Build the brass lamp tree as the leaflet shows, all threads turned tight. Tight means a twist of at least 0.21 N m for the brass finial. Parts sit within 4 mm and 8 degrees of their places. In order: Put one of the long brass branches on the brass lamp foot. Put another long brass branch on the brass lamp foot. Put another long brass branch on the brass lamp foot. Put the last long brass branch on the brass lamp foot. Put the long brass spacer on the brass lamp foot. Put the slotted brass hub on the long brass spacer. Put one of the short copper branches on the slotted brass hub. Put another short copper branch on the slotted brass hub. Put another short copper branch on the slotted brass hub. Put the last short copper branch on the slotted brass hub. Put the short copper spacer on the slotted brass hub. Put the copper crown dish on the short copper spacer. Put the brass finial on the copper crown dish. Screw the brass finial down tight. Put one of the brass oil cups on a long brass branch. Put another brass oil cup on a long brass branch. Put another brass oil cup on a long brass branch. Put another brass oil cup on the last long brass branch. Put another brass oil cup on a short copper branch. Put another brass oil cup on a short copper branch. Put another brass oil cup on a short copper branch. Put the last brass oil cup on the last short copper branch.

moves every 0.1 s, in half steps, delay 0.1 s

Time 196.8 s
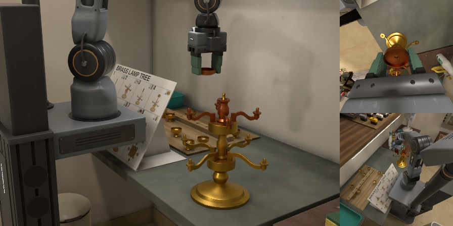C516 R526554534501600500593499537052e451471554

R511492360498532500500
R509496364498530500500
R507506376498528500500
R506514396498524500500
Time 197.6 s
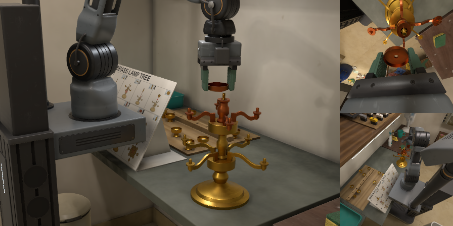C516 R529557499501600499600499506052e464475542

R502500498500500500500
R500500500
R501500504
R511500520
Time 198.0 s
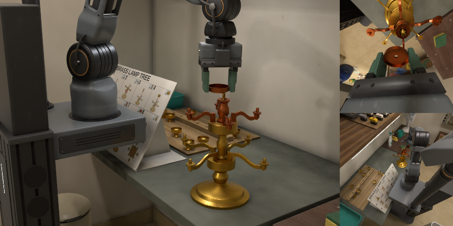C516 R529558498501600499600499506052e464475542

R520502540
R523506548502500500500
R522510544
R514516526
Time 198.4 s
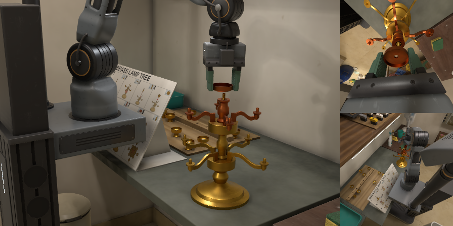C516 R533559506501600500600499506052e465475544

R507518509
R500512500
hold
hold
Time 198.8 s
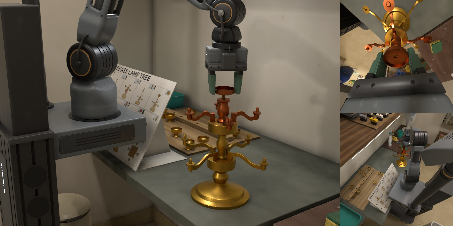C516 R534561508501600500600499506052e467475544

hold
R500508500
R500516500
R500516500
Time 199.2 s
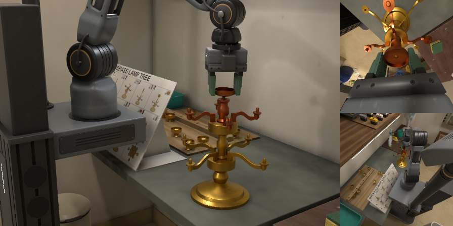C516 R534563508501600500600499506052e467475544

R500512500500500500514
hold
hold
hold
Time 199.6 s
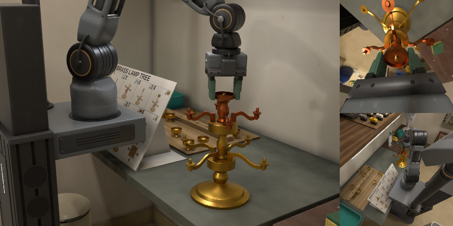C516 R534565508501600500600499506055e468476543

hold
hold
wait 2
R500480500
R499458504500496500500
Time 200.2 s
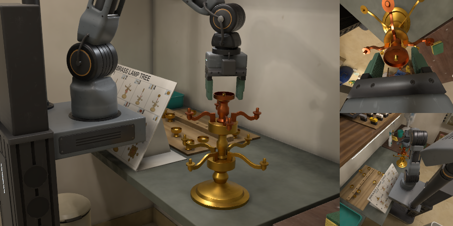C516 R534565508501600501600499506066e467476543

R495446517500480500500
R490452539500460500477
R485468575500438500500
R477484608500422500500
